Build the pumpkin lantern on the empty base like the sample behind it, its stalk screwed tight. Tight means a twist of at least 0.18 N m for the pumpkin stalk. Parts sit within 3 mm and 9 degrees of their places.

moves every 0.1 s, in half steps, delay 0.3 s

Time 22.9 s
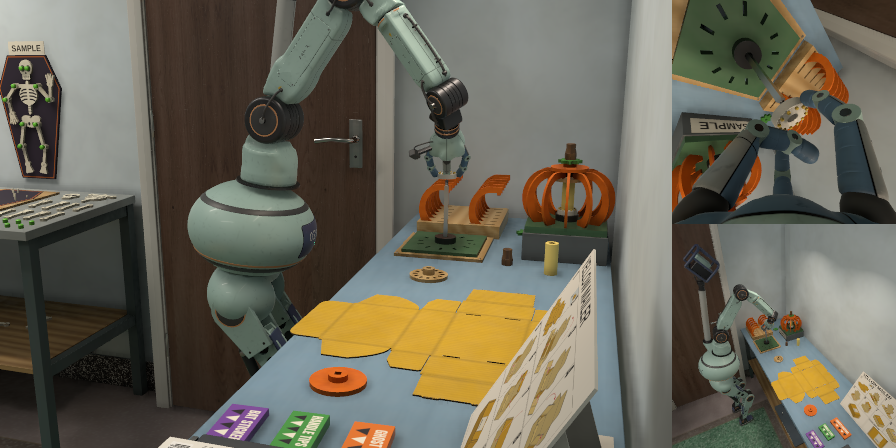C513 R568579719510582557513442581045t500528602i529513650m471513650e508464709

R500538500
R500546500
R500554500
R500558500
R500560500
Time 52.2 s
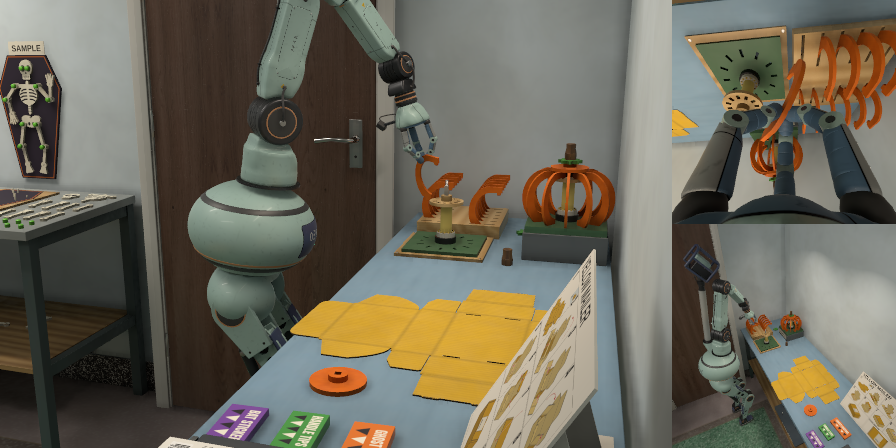C513 R555571750529596493582480554002t500490646i506506644m494506644e481450729

R467474444530580504500
R469474445529582505500
R471474446528582507500
R472476449528580507500
R474478453527580509500
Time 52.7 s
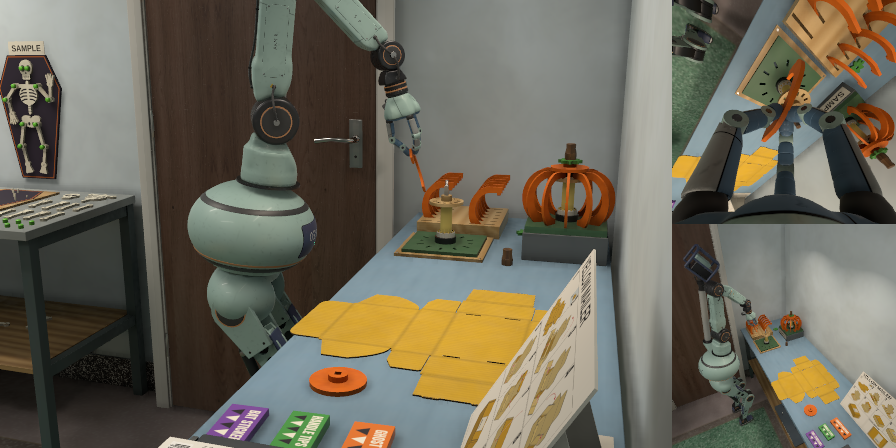C513 R546564735526597501594475476002t500490646i506506644m495506644e463448724

R476480458526582510500
R480482463525582512500
R489490471525580512500
R499498478525580512500
R511512481526582515500
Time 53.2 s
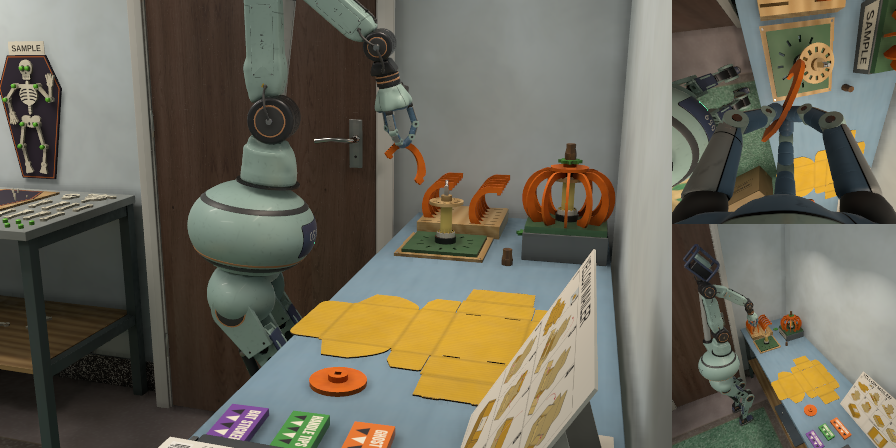C513 R539557722523597509549497413002t500490646i506506644m495506644e453448728

R519526479525582517500
R526538475524580518500
R530544471524582518500
R533550466523582520500
R535554463522582522500
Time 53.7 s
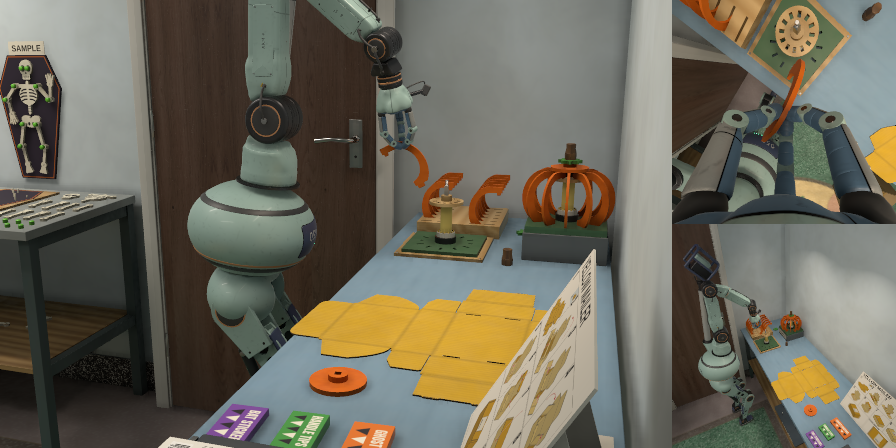C513 R539558716519597517474521406002t500490646i506506644m495506644e460448729

R537556464520580521500
R540558463519580523500
R538558462521578524500
R539558465521578524500
R539558476517572523500
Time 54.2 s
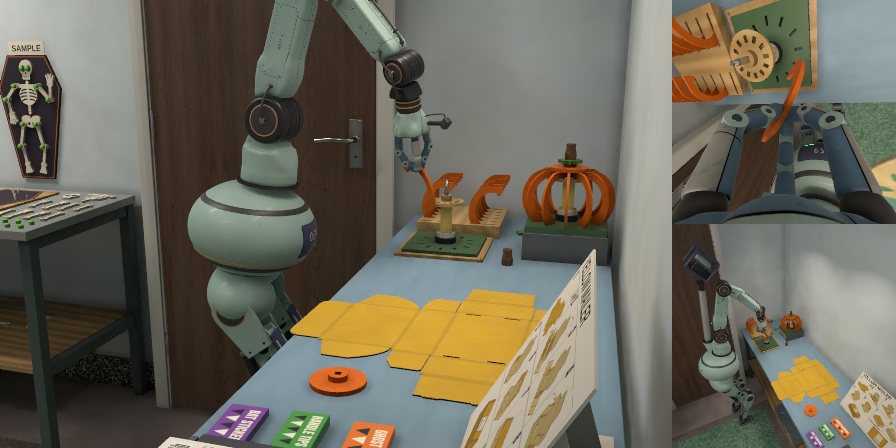C513 R548572707516596524413525458002t500490646i506506644m495506644e483451719

R537552491513560521500
R529536514509538512500
R518520529502516504500
R508506523
hold
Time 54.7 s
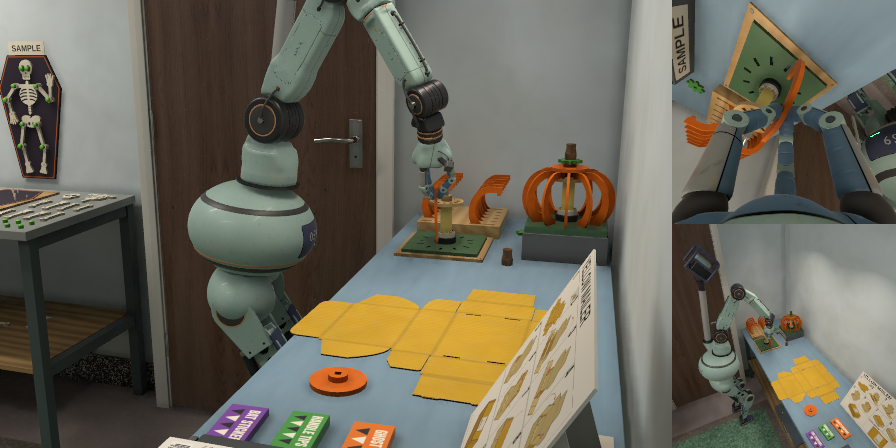C513 R559588700513594531403504526002t500490646i506506644m495506644e503461708

R500500500
hold
hold
hold
Rt500520488m519485484
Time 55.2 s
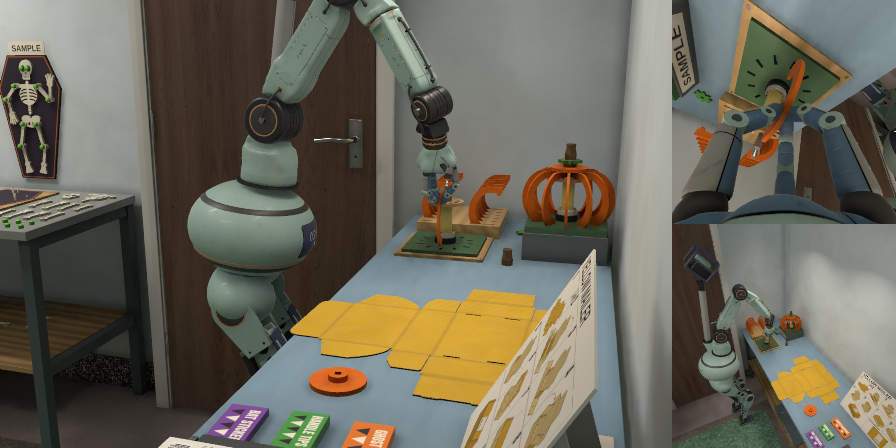C513 R561590704513594531405503533002t500490646i506506644m495506644e505462709

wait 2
R500502500
R501506503500502500500
R501510503500504500500
R501510503
R499508502
R500510500
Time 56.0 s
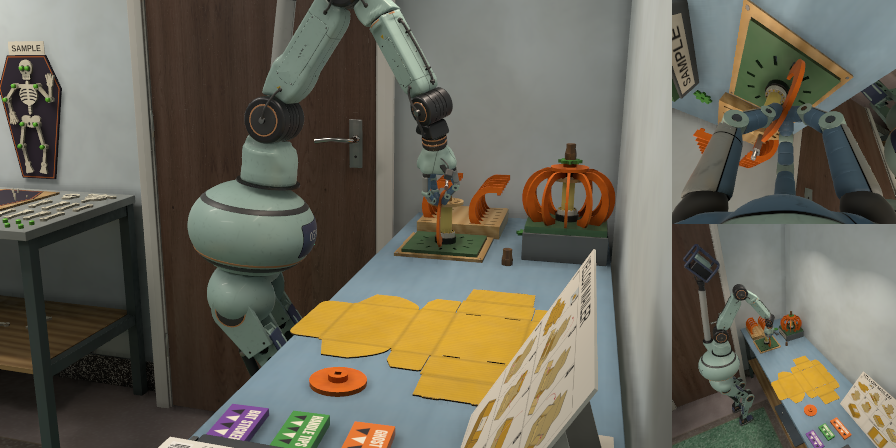C513 R561591704514594531406503533002t500490646i506506644m495506644e506462709

R500510500
R500510500
R500510500
hold
hold
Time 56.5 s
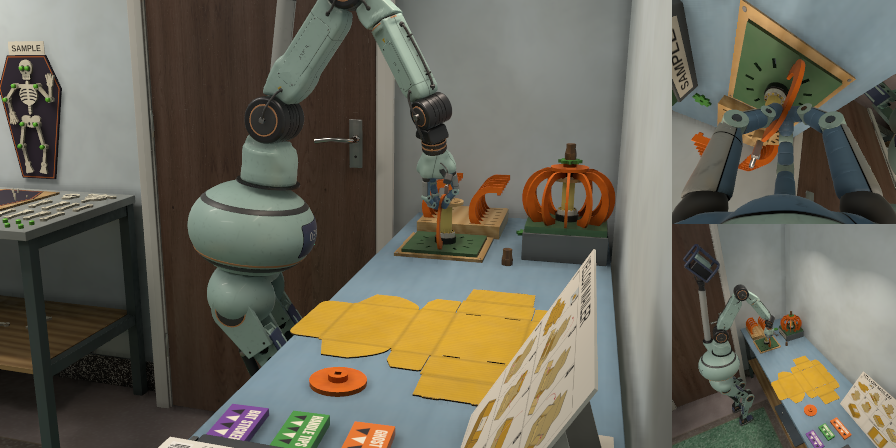C513 R561594704514594531406503534002t500490646i506506644m495506644e507464708

hold
R500500500500502500500t500515492i487490491m514489490
Rt500504498i496497498m504496498
Rt500499500i501501500m499501500
Rt500497500i503502500m497502500
R498494499t500494500i505502500m495502500
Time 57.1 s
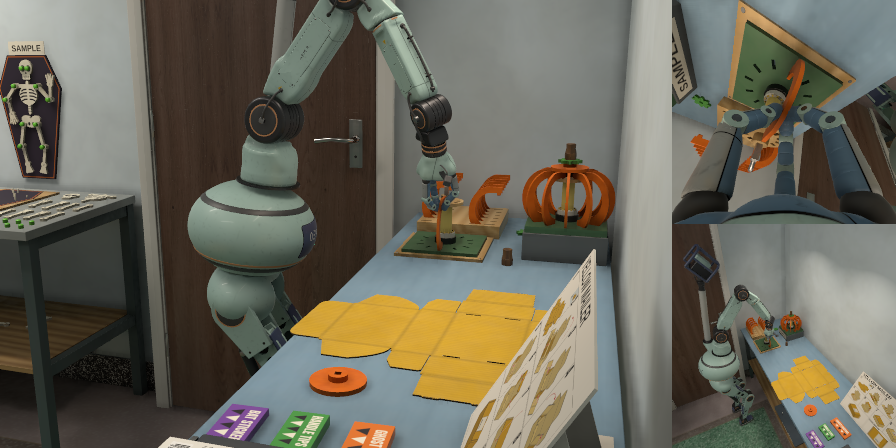C513 R561595704514594531406503535002t500490646i506506644m495506644e508464708

R496482495t500493499i505501501m494502501
R494470490t500495500i506501502m494501502
R495462488498494499500t500498500m495501501
R501454494493474492500i504501501
R509454505489450487500m498500500
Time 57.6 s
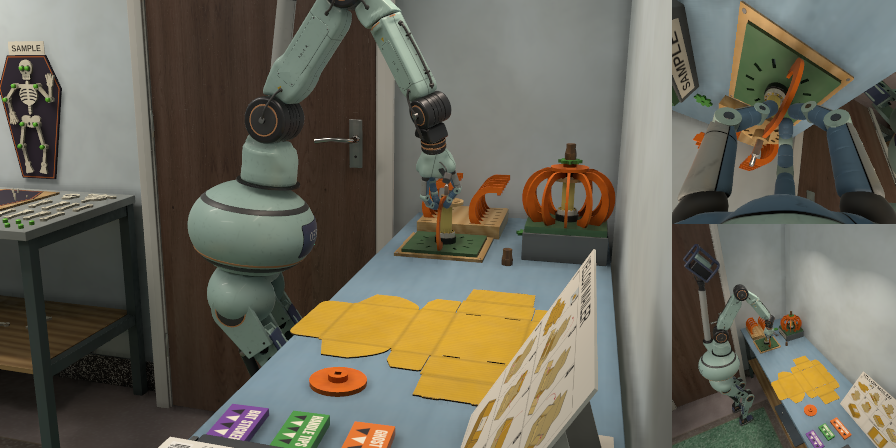C513 R561592704514594531406503535015t500482646i511508645m489509645e507463708

R516466516485432482500
R521480524484424479500
R524486527483420481500
R524486527483418481500
R523486529485418482500
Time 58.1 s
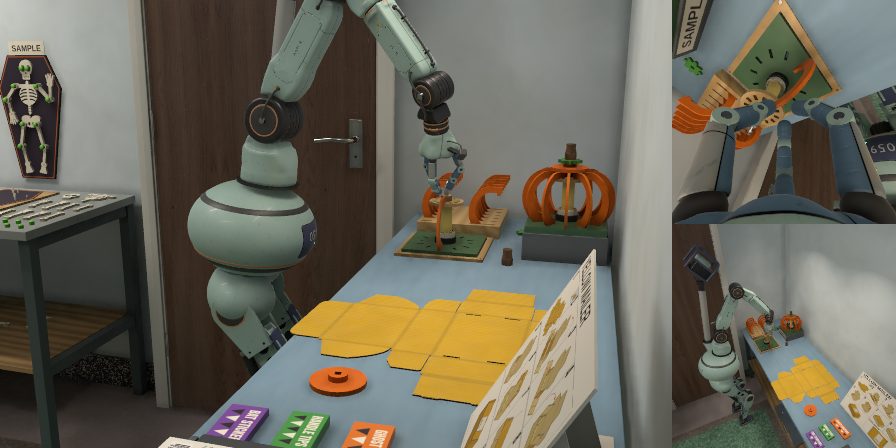C513 R563582705513595528401515494021t500481647i516510646m485509646e500459712

R523488529485418482500
R524488530485418482500
R526490531486418485500
R527492534487418486500
R527494537486418488500
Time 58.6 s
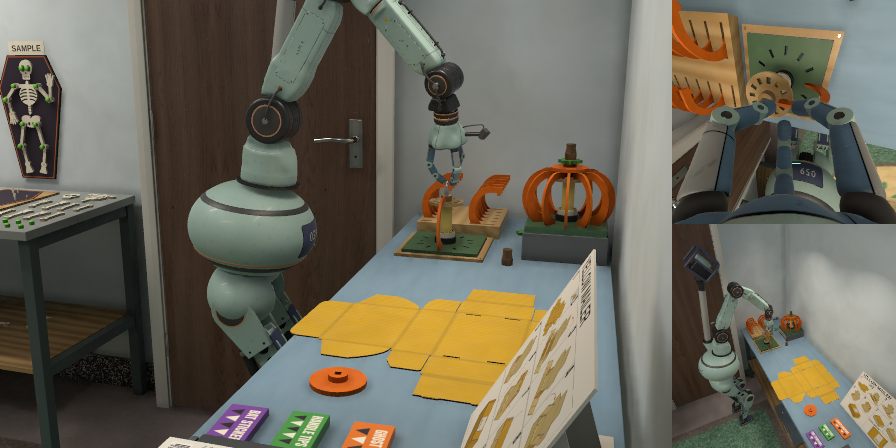C513 R569578712510597522438523425021t500481647i516510646m485509646e501458716

R531496538486416488500
R532500541488418489500
R531502546488416489500
R534504549488416489500
R537508551489416491500
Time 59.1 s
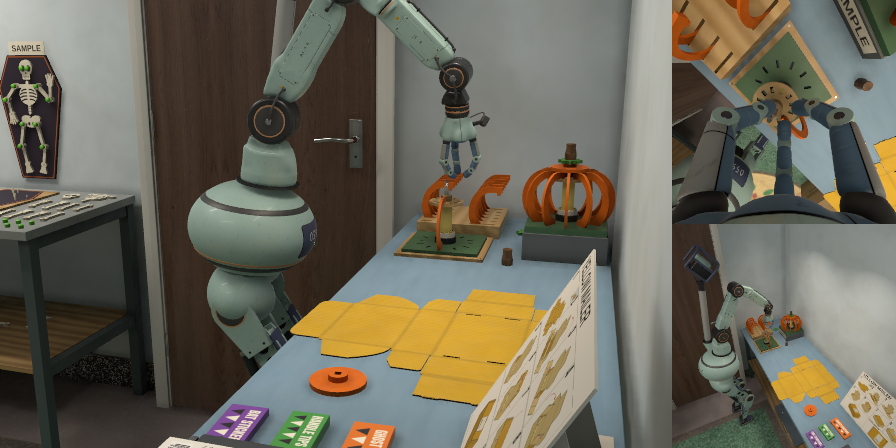C513 R576577722507598516512515402021t500481647i516510646m485509646e504460720

R536510553491416492500
R534510549490418494500
R531508543490416494500
R526508538491416495500
R524506535491416495500
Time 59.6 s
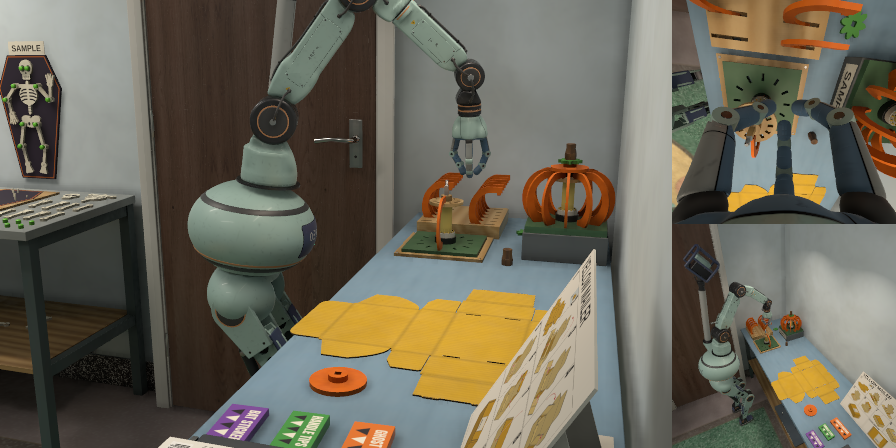C513 R586578735505599511580503439021t500481647i516510646m485509646e512464725

R522506531490416497500
R517506526492416498500
R516506525494414499500
R516504521493416500500
R514504520493414500500
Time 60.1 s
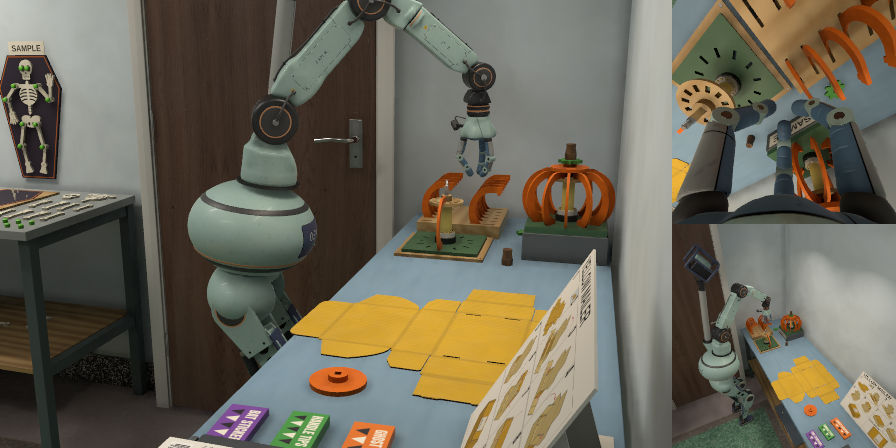C513 R592580745502600504599497514021t500481647i516510646m485509646e518469731

R514504520495416501500
R512504519494422503500
R512508516494430503500
R507520511496452502500
R504528505500476500500
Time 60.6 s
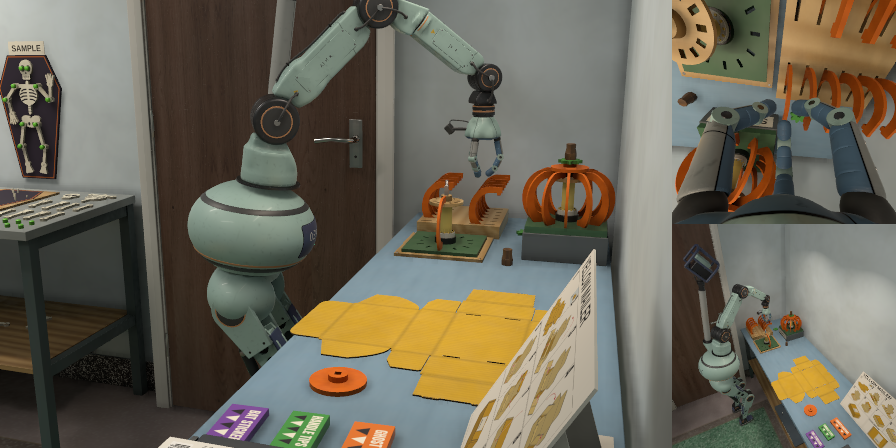C513 R596582750500600499559501581021t500481647i516510646m485509646e523474735

R501520503500490500500
hold
hold
R500500500
hold
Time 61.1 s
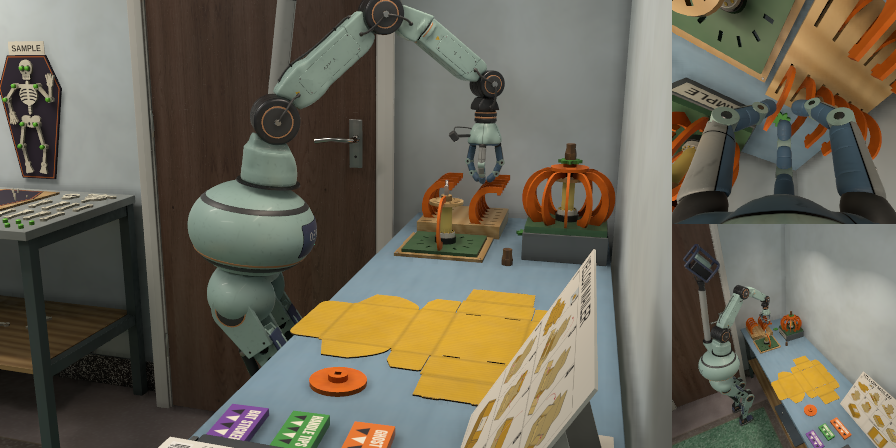C513 R598586752499600497531503595021t500481647i516510646m485509646e526477737

hold
R501516498501502498500
R503530499
R503538499
R500534500
R500522500
R500506500
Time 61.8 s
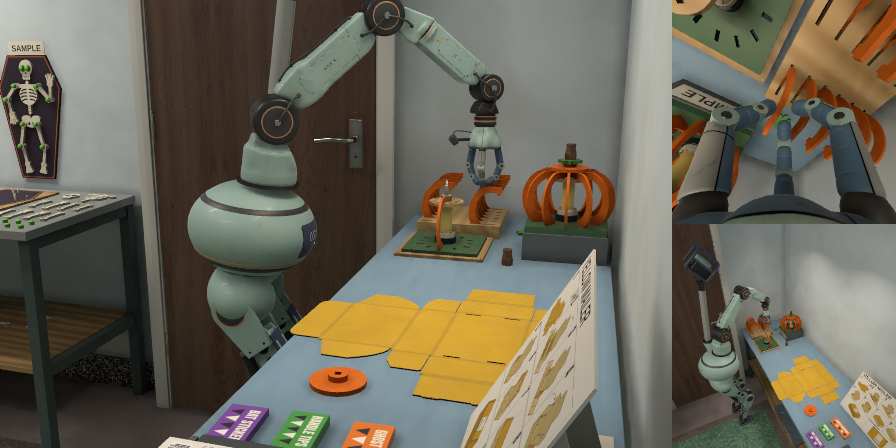C513 R598589752499600497532503595021t500481647i516510646m485509646e527479738

hold
hold
Rt500505500i497498500m503498500
R500500500500502500500
Rt500505500i497498500m503498500
Rt500505500i497498500m504498500
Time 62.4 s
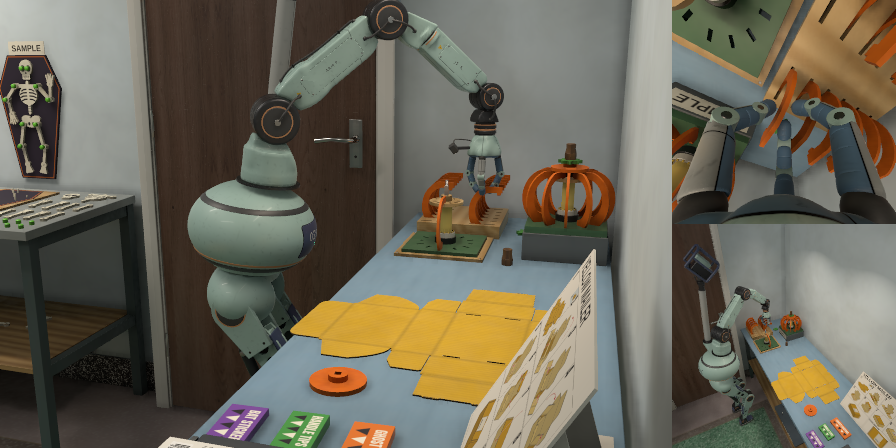C513 R598594752500600497532503595021t500481647i516510646m485509646e529481738

Rt500505500i497498500m504498500
Rt500500499i496498500m504497500
Rt500504497i496497497m504496497
R500498500t500513493i487491491m513491491
R500486500t500521489i480487485m520487484
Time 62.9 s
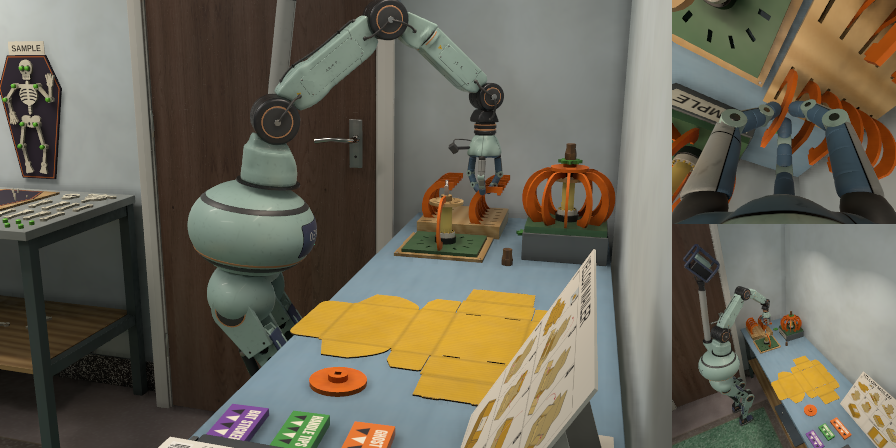C513 R598594752500600497533503594010t500488647i512507647m489507647e529481738

R500468500500498500500t500522487i481487485m520486484
R500444500i483486486m517486485
R494430499502498501500i484486487m517485486
R460438489502486501500
R424460475500470500500i484485487m516485486
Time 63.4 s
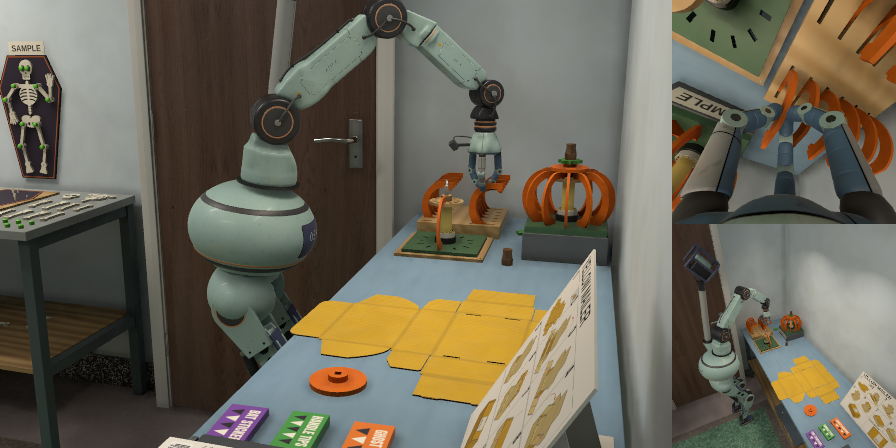C513 R598591752500600497532503595002t500490646i506506644m495506644e528479738

R400482466500460500500
R389500460499456502500
R392510452499452502500i485485487m516484486
R398516444499450502500
R404520431499450502500
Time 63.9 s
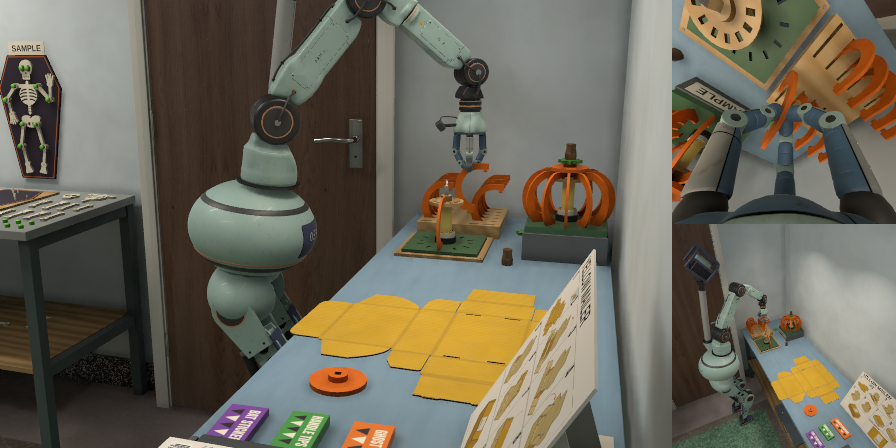C513 R584578748501600498514502599002t500490646i506506644m495506644e514466734

R417522420500450500500i485484487m515483486
R433524408500448500500
R449524399499448502500
R470524404497452501500
R492524422497460501500i486484488m514483487
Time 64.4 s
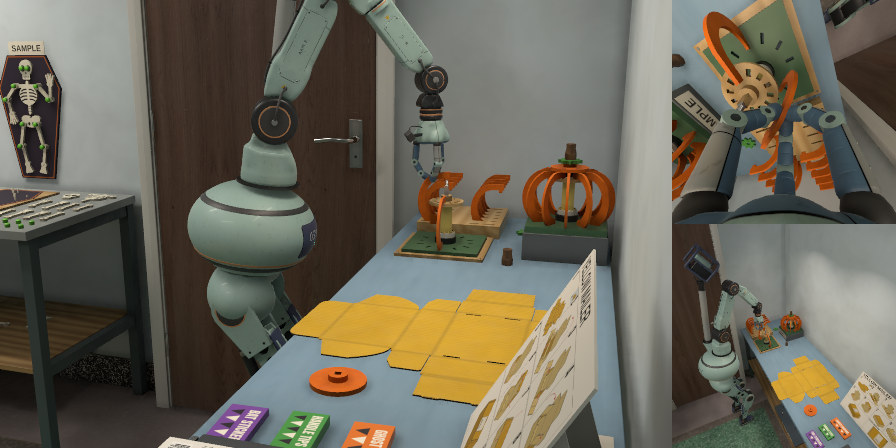C513 R557582731502600499468502595002t500490646i506506644m495506644e497456726

R514522464497476501500
R524516502
R518506513
R508500507
Rt500521487i488484488m513483487
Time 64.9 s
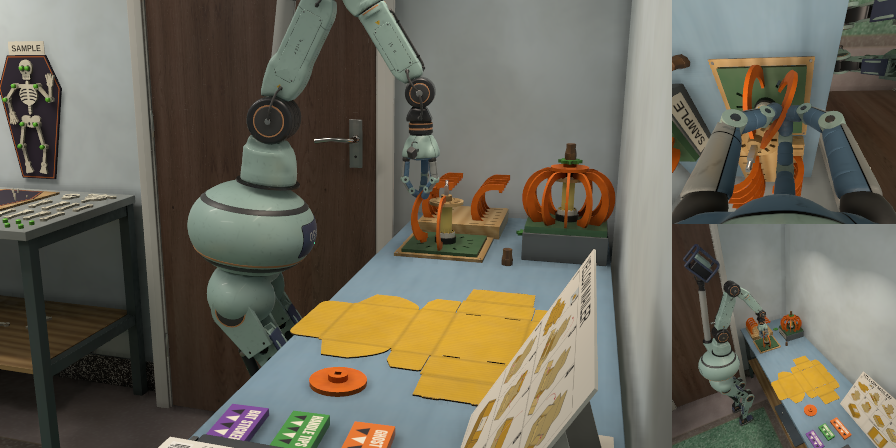C513 R551589710502600499435502576002t500489646i506505644m494505644e498457720

hold
R500500500500498500500
hold
R500500500500500500500
Rt500522486i489484489m512482488
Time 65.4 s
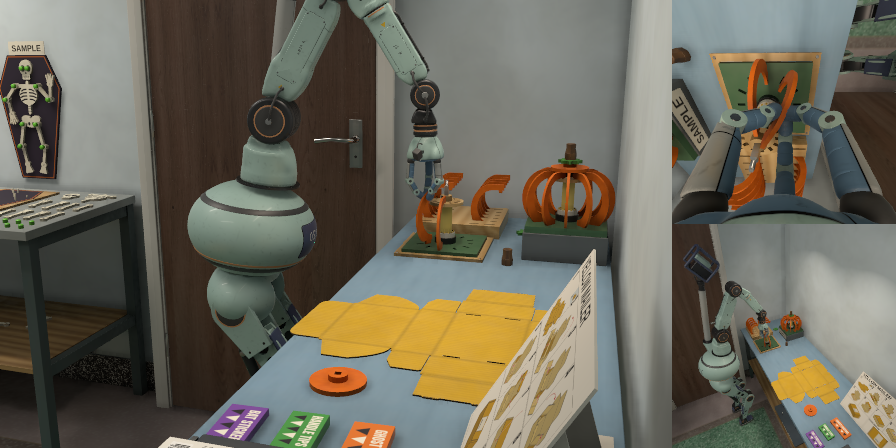C513 R554589712502600498435503576002t500489646i506505644m494505644e500457720

hold
hold
R500502500
R501508498499502502500
R503510499
R502510501499500502500i490483489m511482488
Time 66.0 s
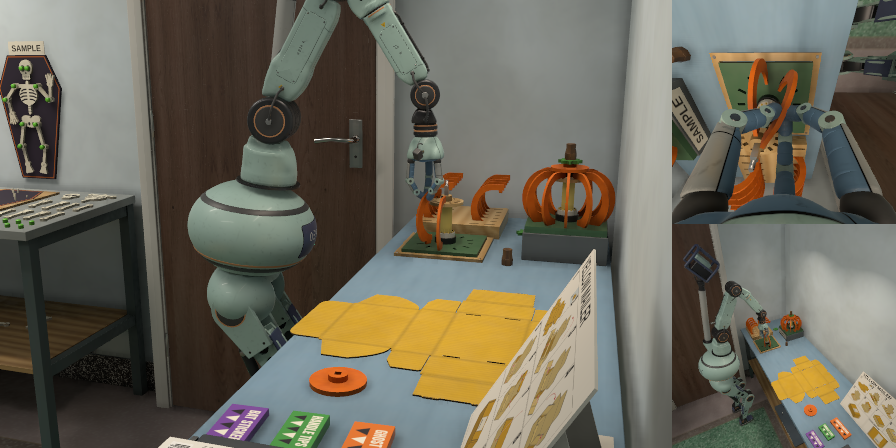C513 R554589712502600498434503575002t500489646i506505644m494505644e500457720

R502510501
R500510500
R500510500
R500510500i491483490m510482489
R500508500
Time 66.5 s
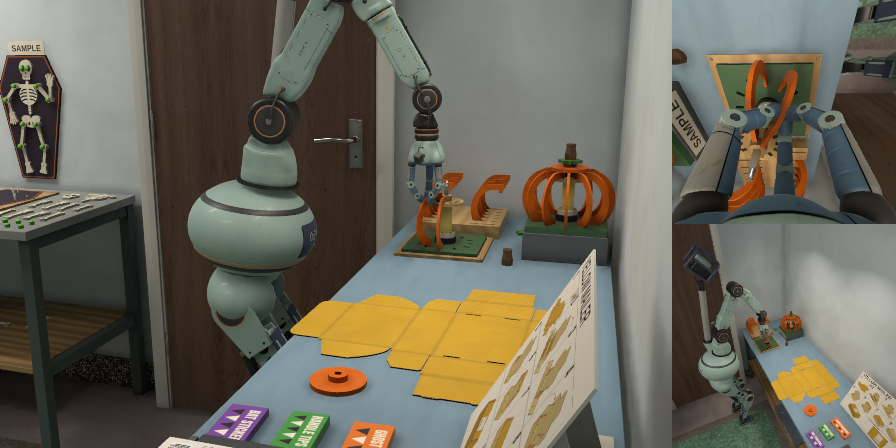C513 R554592712501600498435502576002t500489646i506505644m494505644e502459720

R500506500
hold
R500502500
Rt500523485i492483491m509482490
Rt500518489i492491493m509490492
Rt500506497i498495498m502495498
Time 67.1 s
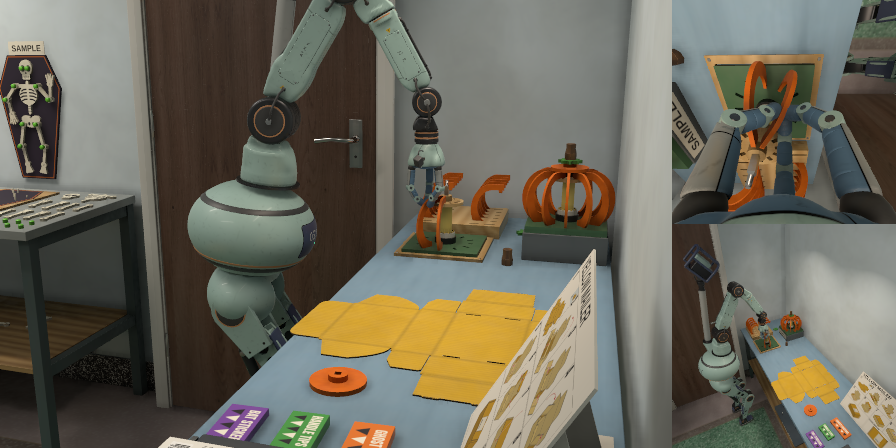C513 R554594712501600498435502576002t500489646i506505644m494505644e504460720

R500502500500502500500t500499500i501500500m499500500
Rt500497500i503501500m497501500
Rt500496500i504502500m495502500
R500494500
R500482500500498500500t500498500
R499468502t500498500i503501501m497501501
R500458507500502500500i504502502m496502502
R508456534500520500500i504502502m496502502
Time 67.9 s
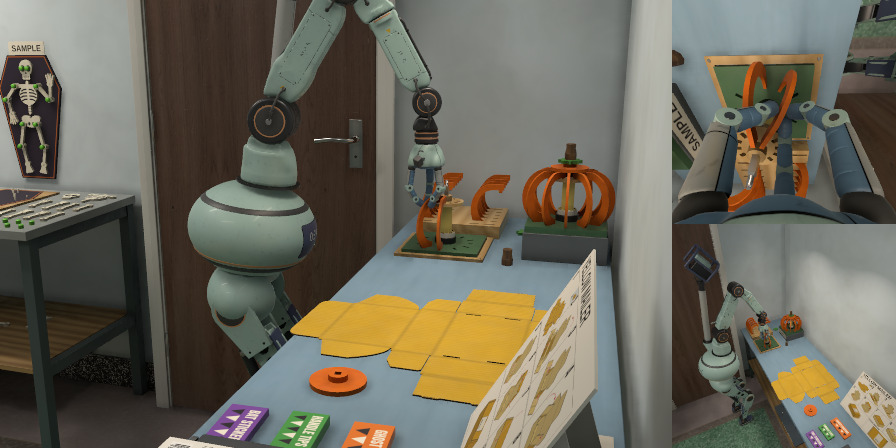C513 R554594712501600498435502576011t500484646i510507644m490507644e504460720

R518460570502540501500m497501501
R524476599502552501500i502501501
R528492613500556500500m498500500
R528498620500556500500
R529500623501556498500
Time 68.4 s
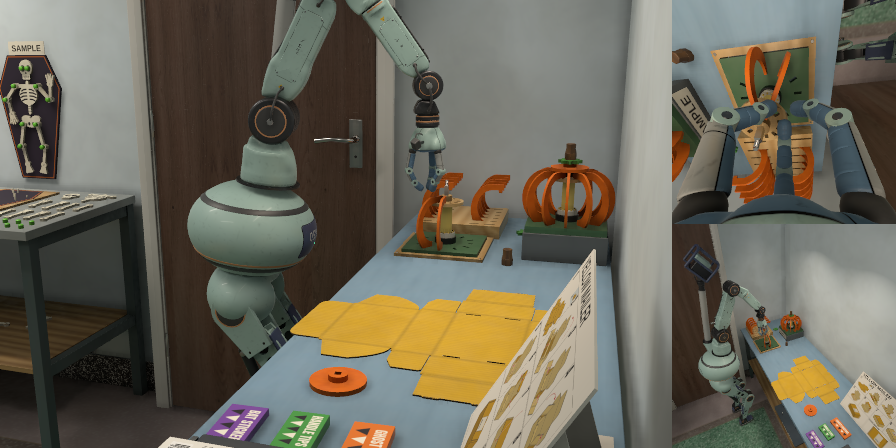C513 R556583719501600498447502585019t500482646i514509646m486509646e497456723

R529500623501554498500
R529500623503554499500
R528502613503554499500
R525506597503550499500
R516518565503534499500
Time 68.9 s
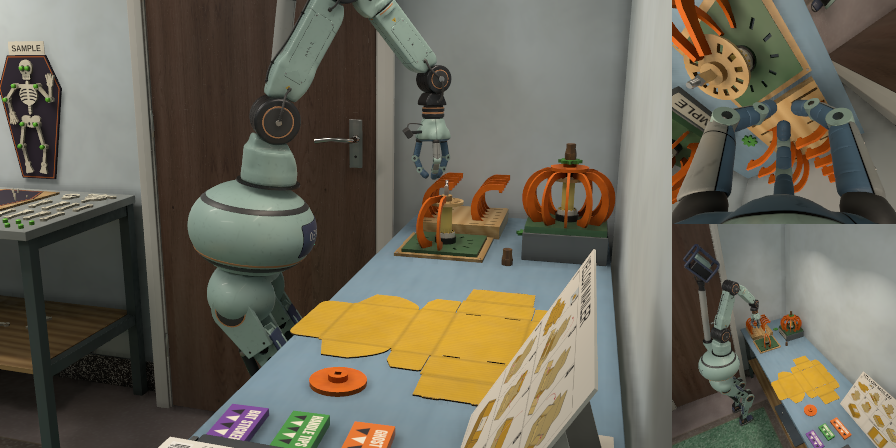C513 R563582751500600496495504600020t500482646i515509647m484509646e503459734

R507528532502516501500
R503520511500506500500
hold
hold
hold
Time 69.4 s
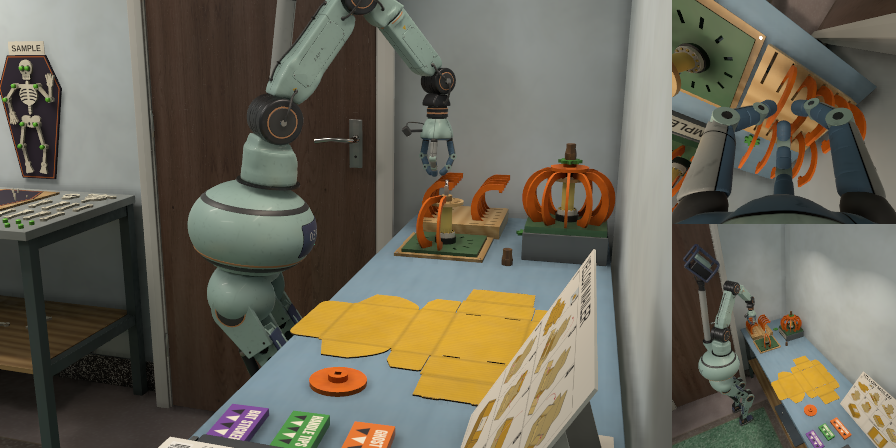C513 R568585773499600497531503595020t500482646i515509647m484509646e511465744

hold
R501516498503500499500
R501532498
R500538500
R502536501
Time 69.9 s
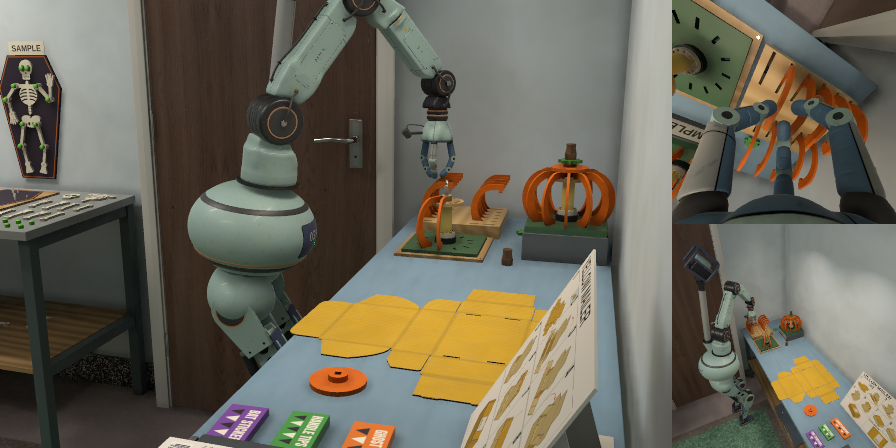C513 R568586773499600497532503595020t500482646i515509647m484509646e511466744

R500522500
hold
hold
hold
Rt500504500i496497500m504498500
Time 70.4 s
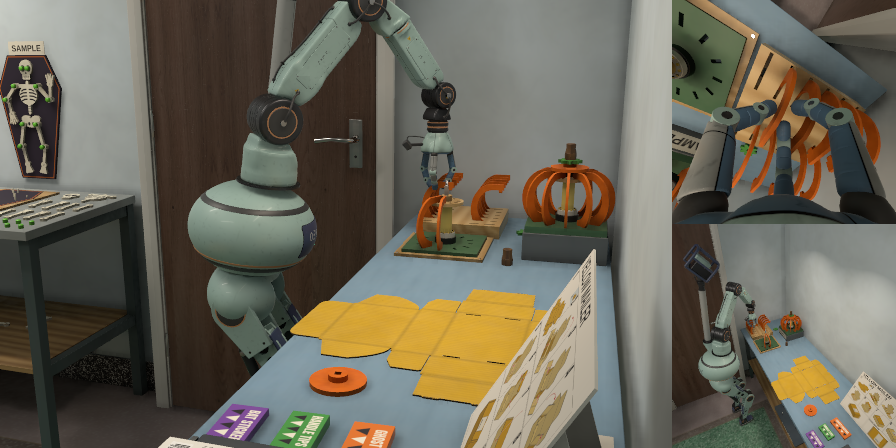C513 R568594773499600498532502595020t500482646i515509647m484509646e515469746

hold
Rt500504500i496497500
Rt500504500i495497500m504498500
Rt500504500m504498500
Rt500499500i499500500m504498500
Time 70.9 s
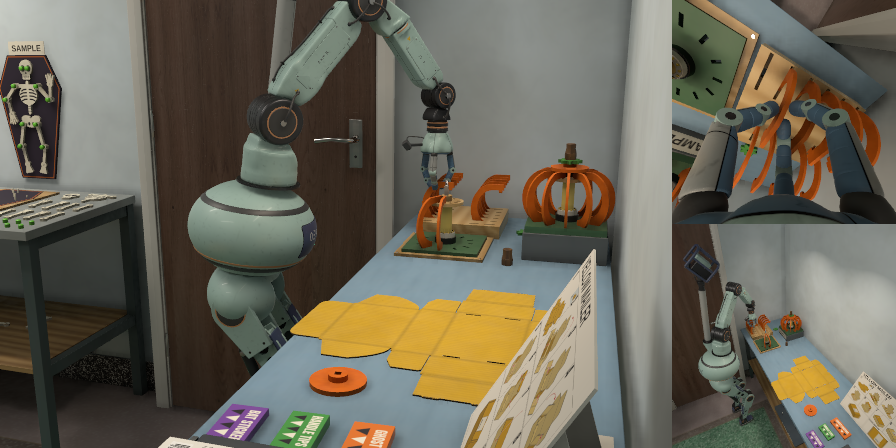C513 R568594773499600498532502595014t500485646i512507647m487507646e515469746

Rt500504497i494496496m505497497
R500498500t500513493i485490489m513491491
R500486500t500520489i477486483m521487484
R500468500t500521488i479486484m520487484
R500446500i481486485
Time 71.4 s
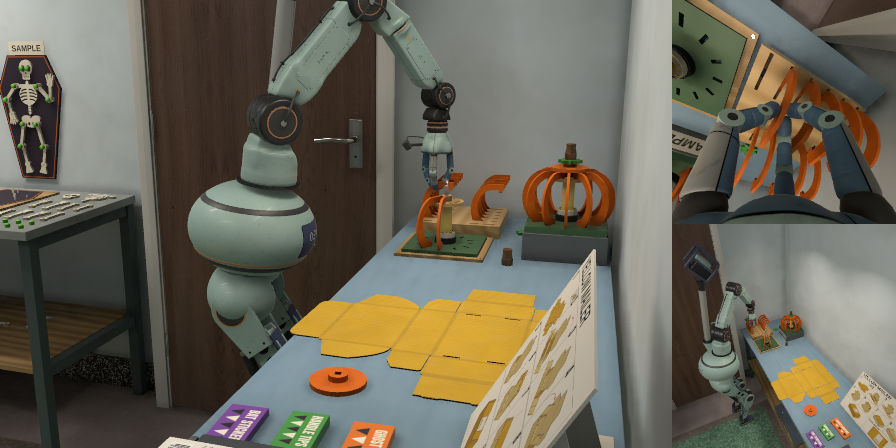C513 R568594773499600498532502595006t500487646i508506646m492506646e515469746

R497432494500498500500m519487485
R481442464500490500500
R466466430500480500500m520487484
R455494405500474500500
R451514396500472500500
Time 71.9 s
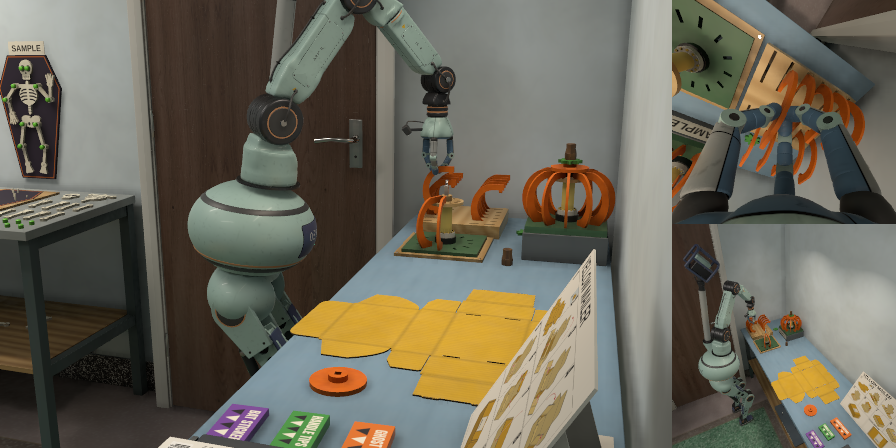C513 R568582772500600498530502595001t500489646i505505644m494505644e509464743

R450520395499470502500
R448522394499470502500i482485485
R449522392497470501500
R452520394497472501500
R465522404497474501500i480486483
